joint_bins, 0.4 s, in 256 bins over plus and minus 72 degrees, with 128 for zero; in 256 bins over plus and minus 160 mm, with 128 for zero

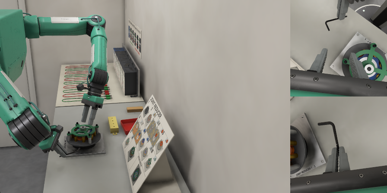R joints 58 43 -123 132 0 -71 131, 336 -138 73, 47 20 -86, -16 -94 -30, 4. L joints 90 19 -119 104 -74 43 -72, 436 -38 180, -27 -36 -90, -59 80 -14, 50. Torso joints 817. Base. Camera 609 -1414 843, 6 93 -37, 100 -6 1

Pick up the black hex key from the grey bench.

132 127 126 132 113 121 89 1 127 129 129 123 155 122 177 117 128 128 128 128
